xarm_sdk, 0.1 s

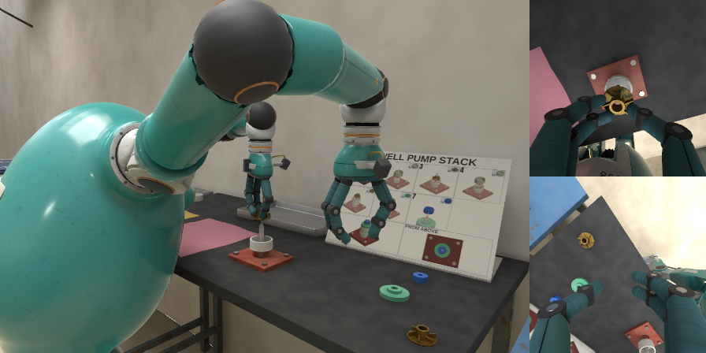R 330 -422 171, 1 0 -100, -95 30 -1, 39, tips 0 -29 145, 12 27 146, -12 27 146. L 339 -76 128, 0 1 -100, -12 -99 -1, 22, tips 0 21 144, 12 -24 147, -12 -13 144. Base. Camera -121 -859 356, 51 84 -15, 86 -52 1
right.set_servo_cartesian([329.5, -421.6, 170.9, -179.4, 0.0, -107.6])
right.set_gripper_position(264)
right.move_thumb(0.0, -28.8, 145.1)
right.move_index(11.5, 27.5, 146.4)
right.move_middle(-11.5, 27.5, 146.4)
left.set_servo_cartesian([339.4, -76.5, 127.6, -179.6, 0.2, -6.6])
left.set_gripper_position(148)
left.move_thumb(0.0, 20.5, 143.9)
left.move_index(11.5, -23.9, 146.8)
left.move_middle(-11.5, -13.1, 143.6)
base.move(0.0, 0.0, 0.0)

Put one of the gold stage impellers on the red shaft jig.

right.set_gripper_position(268)
right.move_thumb(0.0, -29.1, 145.2)
right.move_index(11.5, 27.6, 146.2)
right.move_middle(-11.5, 27.6, 146.2)
left.set_servo_cartesian([338.2, -77.2, 107.6, -179.6, 0.2, -6.7])
left.set_gripper_position(49)
left.move_thumb(0.0, 11.8, 140.5)
left.move_index(11.5, -11.2, 143.1)
left.move_middle(-11.5, -11.7, 142.9)
